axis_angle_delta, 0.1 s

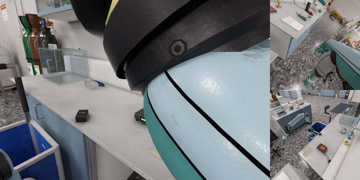R 879 122 211, 0 0 -100, 100 0 0, 114, tips 18 -13 147, 25 124 148, 5 125 149, -15 125 145, -33 123 122. Camera 828 45 366, -56 76 -33, 80 60 5

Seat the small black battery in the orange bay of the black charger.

stay
